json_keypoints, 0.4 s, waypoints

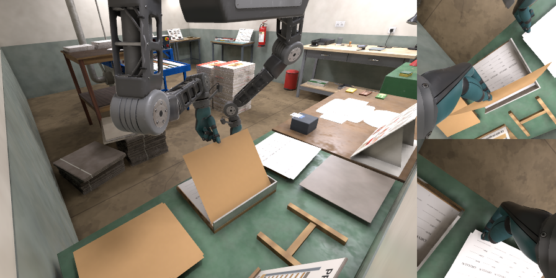R 143 -205 857, -82 -5 -56, 57 -7 -82, 0, tips 15 40 125, 16 53 126, 6 44 72, -10 40 63. L 79 34 1045, -82 7 -56, -56 -3 82, 0, tips 15 -40 126, 16 -54 126, 7 -44 66, -10 -42 59. Base. Camera -438 484 1465, 67 -53 -51, -64 -77 -4
{"right": {"points": [242.1, -198.9, 924.6, 137.5, -203.9, 865.1, 148.8, -205.3, 848.7], "thumb": [15.2, 39.7, 124.8], "index": [16.4, 52.6, 125.9], "middle": [6.3, 44.0, 72.0], "ring": [-9.9, 40.2, 63.3]}, "left": {"points": [178.1, 25.8, 1112.4, 73.5, 33.7, 1053.3, 84.8, 34.4, 1036.8], "thumb": [15.1, -40.3, 125.8], "index": [16.2, -53.8, 126.2], "middle": [6.6, -43.9, 66.3], "ring": [-9.7, -41.8, 58.7]}, "base": [0.0, 0.0, 0.000]}

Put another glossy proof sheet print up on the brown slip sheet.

{"right": {"points": [241.3, -199.4, 949.0, 136.8, -204.1, 889.4, 148.1, -205.6, 873.0], "thumb": [15.0, 47.3, 122.2], "index": [17.3, 45.2, 123.3], "middle": [6.3, 44.1, 67.1], "ring": [-9.9, 41.3, 59.5]}, "left": {"points": [236.8, 23.8, 1038.7, 132.4, 31.5, 979.1, 143.7, 32.1, 962.7], "thumb": [15.5, -49.6, 122.5], "index": [17.7, -42.8, 123.3], "middle": [6.5, -43.9, 66.7], "ring": [-9.7, -41.5, 59.1]}}
